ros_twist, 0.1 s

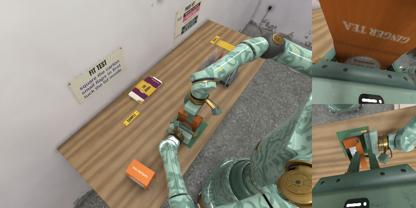R 445 146 191, -3 7 -100, -7 100 7, 24. L 465 95 64, 7 -97 -25, -100 -7 0, 103. Base. Camera 320 523 847, 36 -42 -83, -76 -65 0

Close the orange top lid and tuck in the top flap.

right_twist: {linear: {x: 0.024, y: -0.041, z: -0.037}, angular: {x: 0.11, y: -0.03, z: 0.00}}
right_gripper: {position: 0.024}
left_twist: {linear: {x: 0.000, y: 0.000, z: 0.000}, angular: {x: 0.00, y: 0.00, z: 0.00}}
left_gripper: {position: 0.099}
cmd_vel: {linear: {x: 0.000, y: 0.000}, angular: {z: 0.00}}
